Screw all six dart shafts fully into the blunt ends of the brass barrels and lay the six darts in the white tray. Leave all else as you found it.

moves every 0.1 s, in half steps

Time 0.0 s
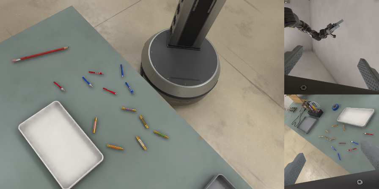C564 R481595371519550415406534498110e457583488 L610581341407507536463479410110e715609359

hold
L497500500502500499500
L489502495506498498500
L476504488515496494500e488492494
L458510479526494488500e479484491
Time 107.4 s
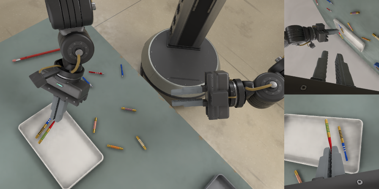C564 R461651297471578444411500546003e464594395 L535627305403525499516559421016e651605350

R500508500
R500518500
R500526500
R502524499
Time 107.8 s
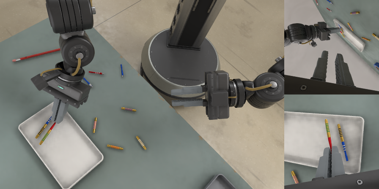C564 R461655297471578444411500546003e464596394 L535627305403525499516559421016e651605350

R502520499e500504497
R500516500e500500497
R500510500
R501508502500500500513 L500500500
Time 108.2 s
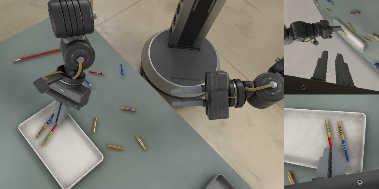C564 R461658297471578444411500546003e464596394 L535627305403525499516559421016e651605350

hold
hold
hold
hold
hold
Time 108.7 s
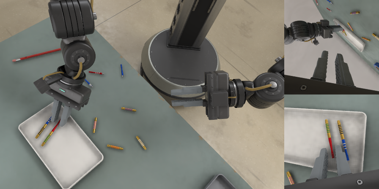C564 R461658297471578444411500546016e464597394 L535627305403525499516559421016e651605350

R500474500498496501500 L500500500540490501500
R503448498498486501500 L500500500580480501500
R514430499494464502500 L501500502604472501500
R527434503491442501500 L501498502607472501500
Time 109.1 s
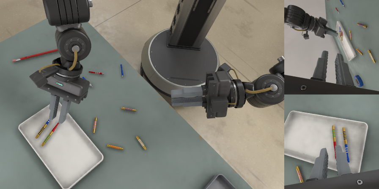C564 R463649297479576439405500532016e462594397 L535627305403525498524590463016e651608350

R541448509489428498500 L501498502606472500500
R551464512489424498500 L498498501607474501500
R559480517490422497500 L500500500607472501500
R563492519490422497500 L502500499607472501500
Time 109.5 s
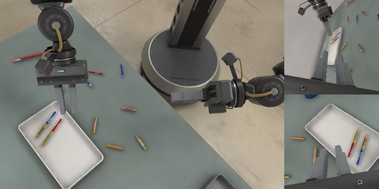C564 R473643299513572432402501483016e457595407 L535627305403525498523591535016e648613351

R562500521492422496500 L502500499606474500500
R559506524495422496500 L500500500604474501500
R558510525498422497500 L500500500607472501500
R560512525500422500500e525482452 L500500500607472501500
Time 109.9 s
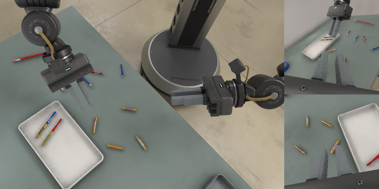C564 R484644304547570445423502437016e457595407 L535627305403525498510544589016e645616353

R560514525500422503500e537474436 L502500499607472501500
R559516527501424504500e552466422 L501500502604474501500
R559524527501424504500e564468411 L501498502607474501500
R559528524501428504500e575468409 L500500500607472501500
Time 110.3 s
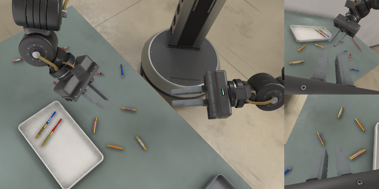C564 R495648309566571474464500407016e466590393 L535627305403525499492475596016e641617354

R558534515501444504500 L500498500607472501500
R548536505501466504500 L500500500599474500500
R530528503501484502500 L500500503566484502500
L500500503530492500500
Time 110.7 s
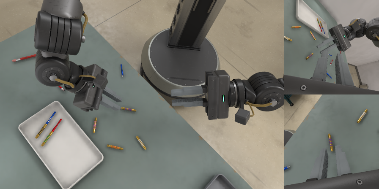C564 R503654310568572489485500401016e475588382 L535627305403525498480428566016e637618356

hold
hold
hold
R509508499 L500500500
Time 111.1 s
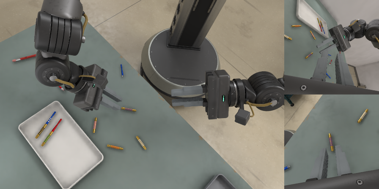C564 R503654310568572489485500401016e475588382 L535627305403525498480427566016e638619356

R519518499
R525524497
R522522496
R518516497
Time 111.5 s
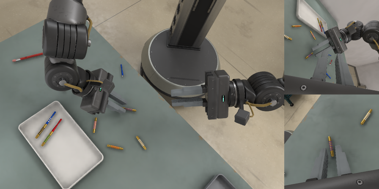C564 R507657310568572489485500401016e475591382 L535627305403525498480427566016e637619356

R514512499
R507506500
R504504499500498500484
hold
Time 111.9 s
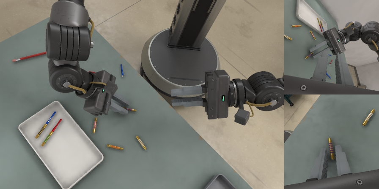C564 R509659310569572490485500401016e475592382 L535627305403525498480427566016e637619356

hold
hold
hold
hold
R501476502498500501500 L500498500514496499500
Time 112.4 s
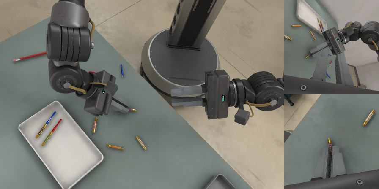C564 R509659310568572490486500401006e476592381 L535627305403525498480427566016e637619356

R500450500493500500500 L500498500527494500500
R500420497477498499500 L501498502526494501500
R503408493460494497500
R509402486445492488500
